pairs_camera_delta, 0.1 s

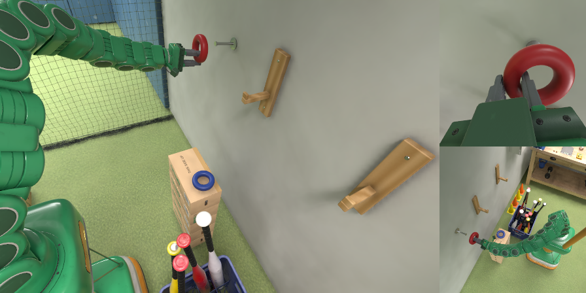R -90 -367 926, 86 -18 49, 23 -71 -67, 30. Camera 1498, 10 -67 -73

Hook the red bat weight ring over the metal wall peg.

position x=+24 y=-13 z=+7 rotation rx=+1.1 ry=+1.5 rz=-2.0 grip=-30
